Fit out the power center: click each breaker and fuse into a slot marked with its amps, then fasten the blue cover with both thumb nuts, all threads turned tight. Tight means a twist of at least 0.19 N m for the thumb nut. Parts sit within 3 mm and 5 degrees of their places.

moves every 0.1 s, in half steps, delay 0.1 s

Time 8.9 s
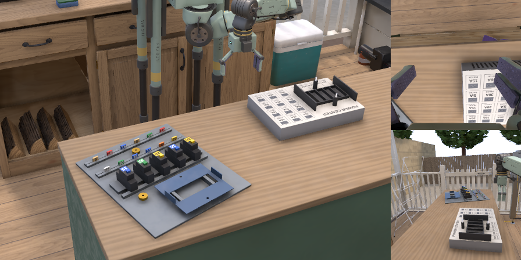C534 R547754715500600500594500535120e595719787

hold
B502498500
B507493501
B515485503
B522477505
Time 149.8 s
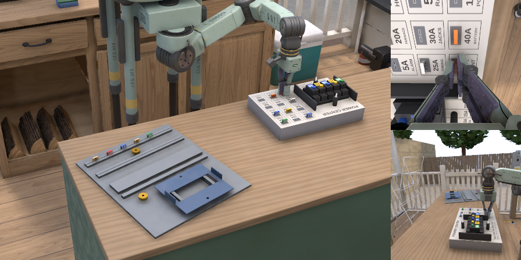C534 R587768708501600499459501591004e558725792

R500500500
R500498500
hold
hold
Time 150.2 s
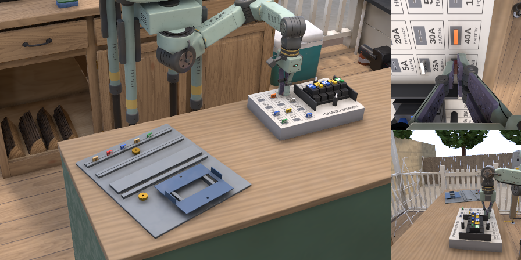C534 R587768708500600500459500591004e558725792

R500498500500500500510
R500498500500500500508
hold
hold
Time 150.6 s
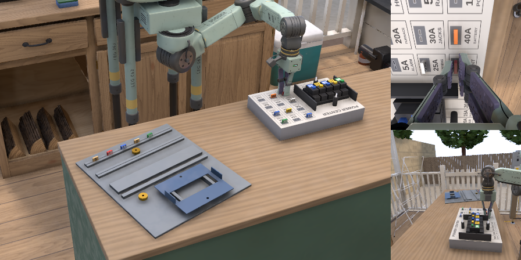C534 R587768708500600500459500591013e558725792

hold
hold
R499490499
R496472499
R478462491500498500500
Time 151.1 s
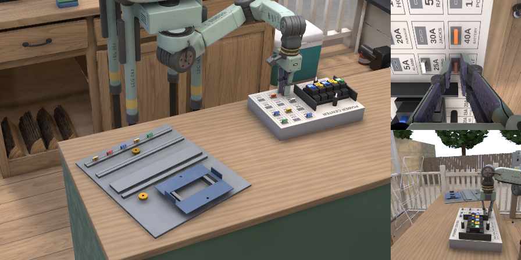C534 R587766708500600500459500591014e558725791

R448460477500496500500
R422472463500494500500
R405482456500494500500e498464479
R398494455500494500500e499462475
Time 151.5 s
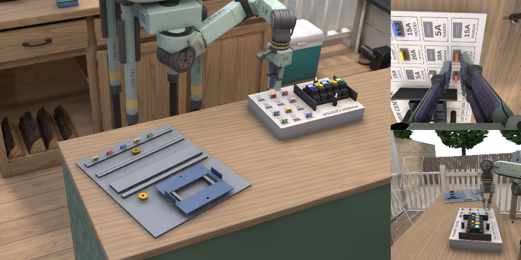C534 R575759702501600500456500590014e558719789

R393498453499494501500e514482464
R393500453500494503500e529498454
R398502452500494503500e528492447
R395502452499492501500e531496434
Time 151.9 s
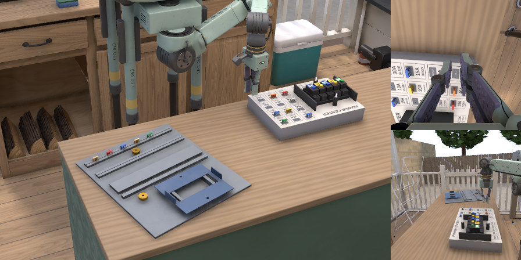C534 R554758692501600500453500588014e560714782

R395500452499492501500e531492425
R396500453500494503500e533496411
R395500452500494503500e533500394
R393502451499492501500e528502384
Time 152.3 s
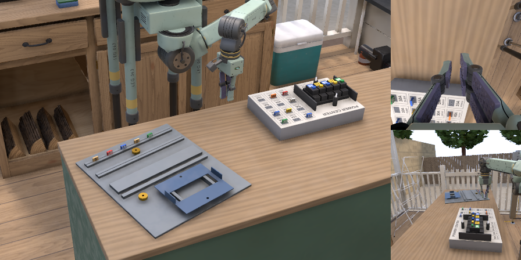C534 R532759682501600500448500586014e566712767

R396500453499492501500e519498379
R393500453499494501500e510500368
R396500453499494501500e497498367
R396500450499494501500e486500359
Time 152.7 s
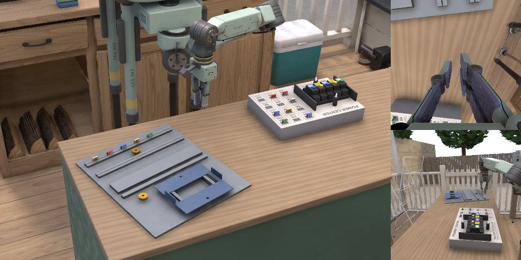C534 R510759672501600500444500583014e571711741

R398500452499492501500e475504359
R395502452499492501500e463506360
R396506453499494501500e452512366
R401514454499494501500e446510379
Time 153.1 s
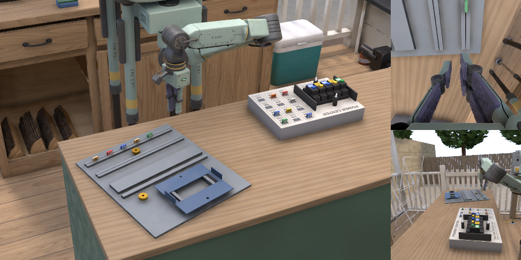C534 R489759662501600500440501580014e566711711

R406530457500494503500e445524389
R428542466e457528417
R455554478499498501500e472528447
R478552488
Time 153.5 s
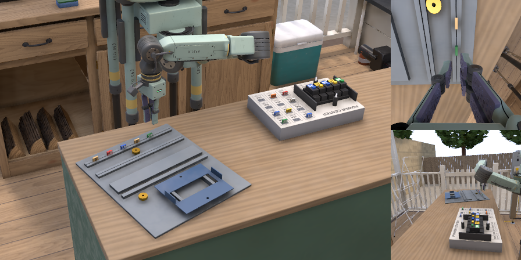C534 R471765654500600501437500578014e555715688

R493542496
R500526500
hold
hold
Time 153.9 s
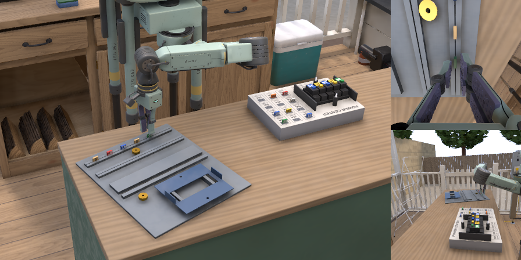C534 R470773653500600500437500577014e554718685

R501500499
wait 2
R501508499500498500500
R501518499
R501520499
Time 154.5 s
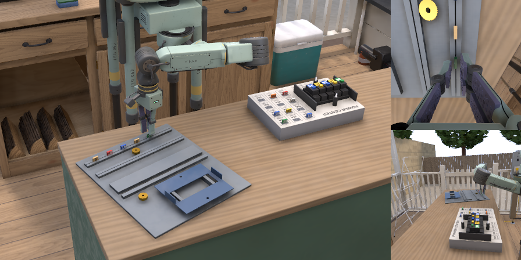C534 R470774653500600500436500577014e554718685

R500516500
R499512501
R500508500
R500504500
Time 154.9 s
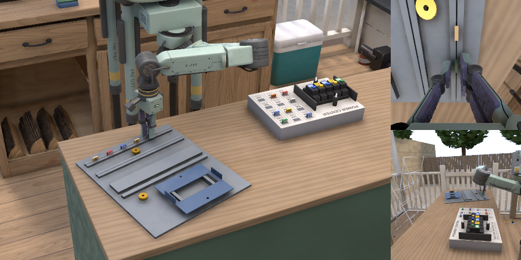C534 R470777653500600500436500577014e555720684

hold
R500500500500500500486
hold
hold
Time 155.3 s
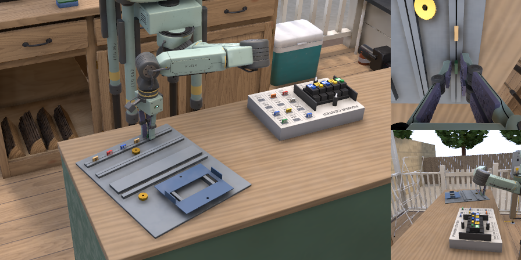C534 R470778652500600500436500577013e555720684

hold
hold
hold
hold
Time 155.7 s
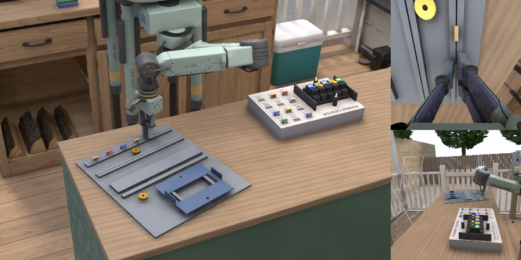C534 R470778652500600500436500577005e555720684

hold
R501480501
R504458501
R519434506500502500500
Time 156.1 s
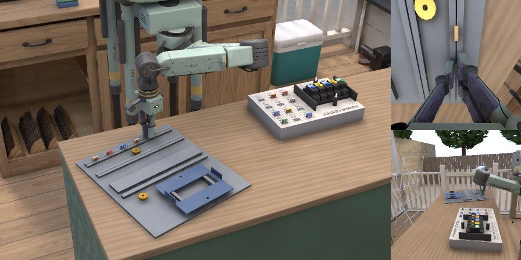C534 R470776653500600500436500577004e555720684

R536424511
R562430522501504499500
R588448529501506499500
R602472534501508499500
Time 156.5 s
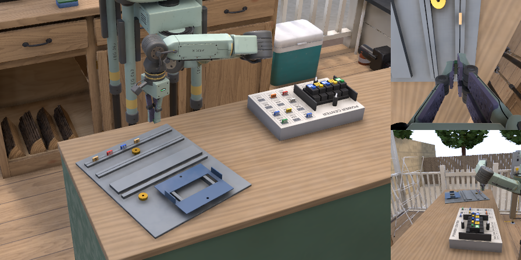C534 R477762655500600499437500578004e559716692

R610490537501508499500e561528599
R610498537501508499500e551514615
R610500537501508499500e542500631
R610500537501508499500e528494635
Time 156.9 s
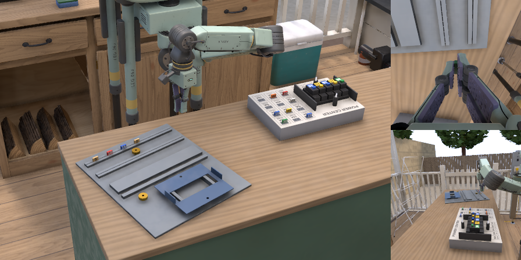C534 R499758663500600499442500581004e571720713

R613502536501508499500e519502629
R610502537501508499500e511506621
R610502537501508499500e500504617
R610500537501508499500e489496609
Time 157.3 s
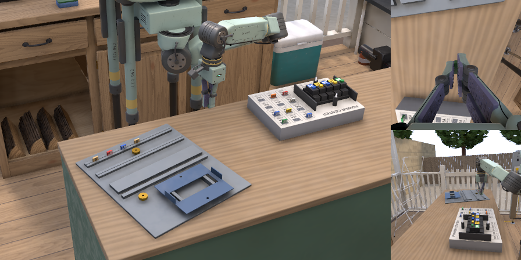C534 R522758671500600500447500585004e575721741

R612500535500506500500e480490604
R609500535500506500500e478492589
R612500538500508497500e475492580
R609500535500508497500e476492565
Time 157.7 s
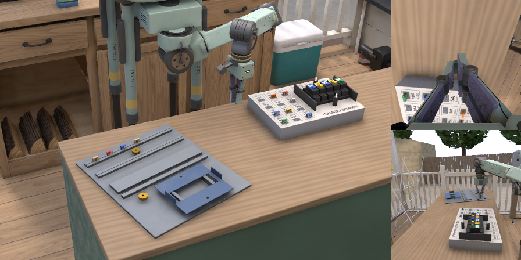C534 R546758679499600500451500587004e571720762

R609502535500508497500e485508549
R606504533501508499500e486504539
R599510531501506499500e484496532
R580518525500506497500e490502523
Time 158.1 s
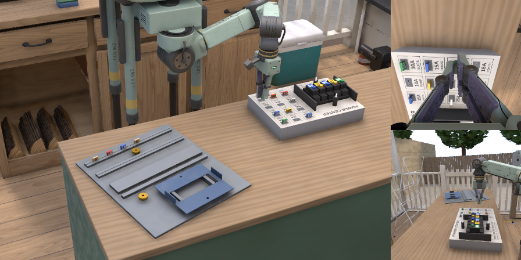C534 R568759687499600500457500590004e567721774

R560526517e499516516
R536530508e503518508
R511528502500502500500
R499518499
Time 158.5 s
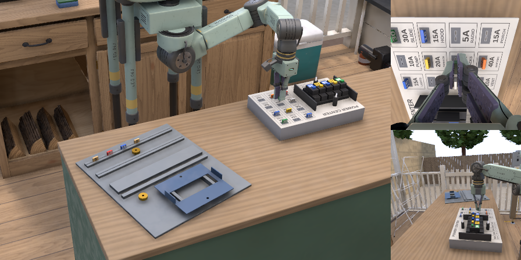C534 R582763691500600500459500591004e566723778

R499506499500500500500
hold
R500500500
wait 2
R500502500
R500504500
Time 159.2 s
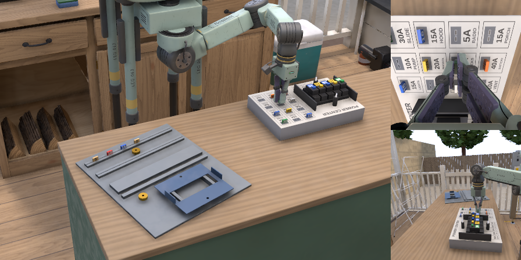C534 R582766691500600500459500591004e566724778

R500508500
R500514500
R500520500
R500530500
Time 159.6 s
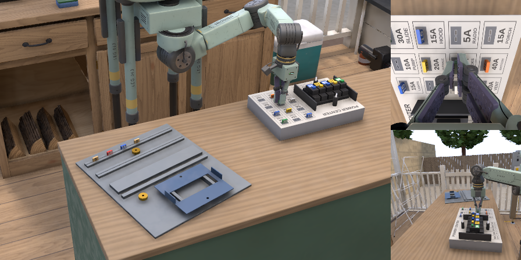C534 R582766691500600500459500591004e567725778

R500538500
R500532500
R500526500
R500512500
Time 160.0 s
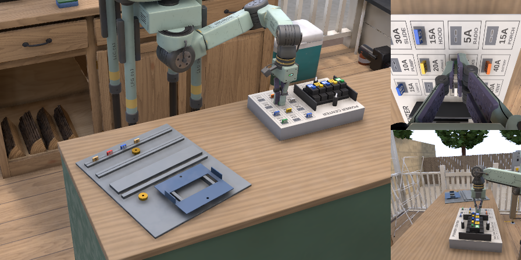C534 R582768691501600499459501591004e567726779

R500500500
R500496500
hold
hold
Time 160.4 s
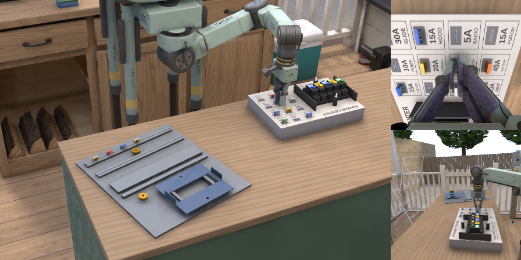C534 R582768691500600500459500591004e567726778

R500496500500500500510
R500496500500500500508
hold
hold
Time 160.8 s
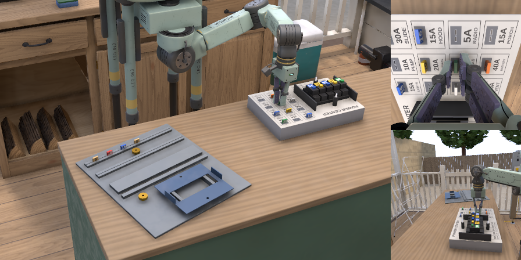C534 R582767691500600500459500591014e567725778

R499490499
R496474499
R477462492500498500500
R447462481500496500500
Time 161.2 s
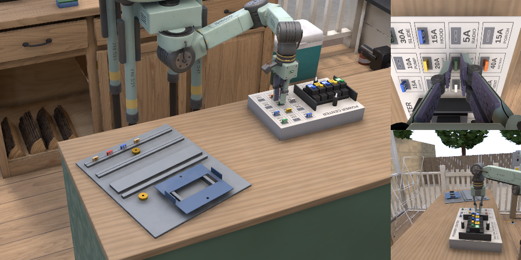C534 R581764691500600500459500591014e566724778

R418470468500494500500
R401484463500494500500
R394494462500494500500e499462466
R389498461500494500500e502466456
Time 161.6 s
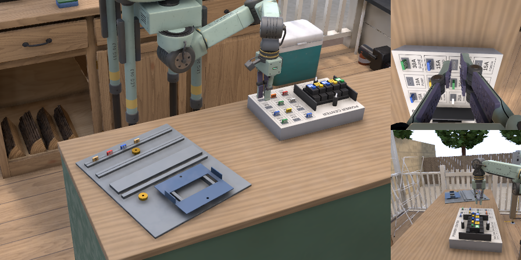C534 R564759684501600500456500590014e566718774

R392500460500492503500e516492441
R392500460500492503500e519494433
R394500459499494501500e518496421
R391500459499494501500e513492412
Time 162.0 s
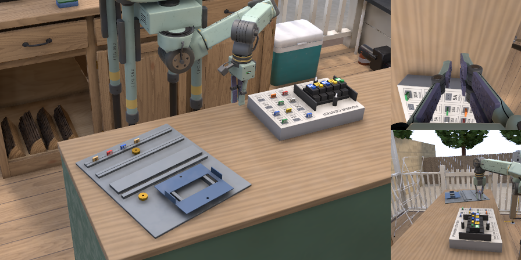C534 R541758676501600500451500587014e568713762

R391502459500494503500e514500402
R392500460499492501500e506494396
R392500460499492501500e498496390
R394500462499494501500e491500383
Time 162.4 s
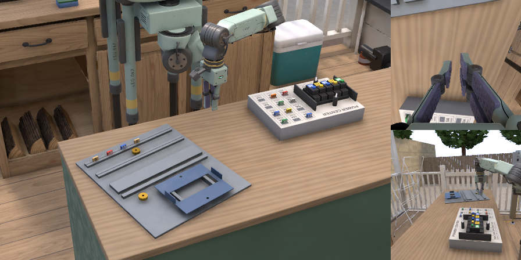C534 R519758667501600500447501585014e571711742

R394500459500494503500e485510372
R394500459500494503500e471500378
R391500459499494501500e460502376
R389500461499492501500e451508373
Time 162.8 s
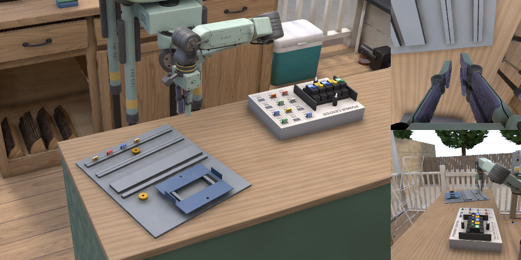C534 R496758658500600500443500582014e568711717

R392502460499492501500e444514378
R395506460499494501500e434500395
R398514460499494501500e431514398
R408528464499494501500e434520412
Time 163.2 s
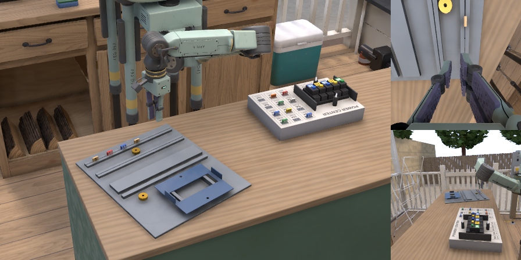C534 R474759650500600500439500579014e556712691

R425546472499496501500
R451556482
R477552490499498501500
R494542495
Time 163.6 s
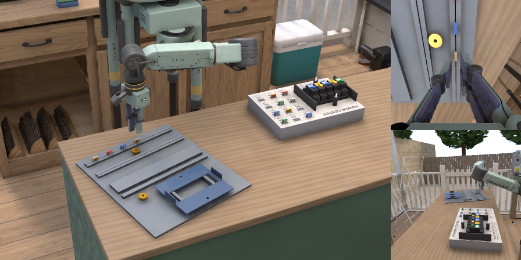C534 R460768645500600500437500578014e545715677

R501526499
R501510501
hold
hold
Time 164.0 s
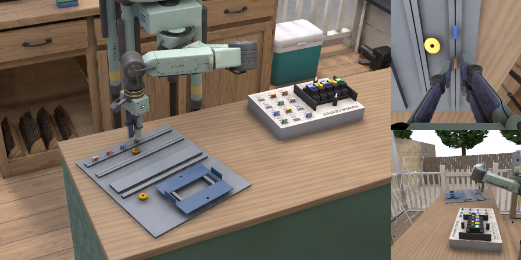C534 R460773645500600500436500577014e545717675

R501510499
R501518499
R501522499
R501516499
R500512500
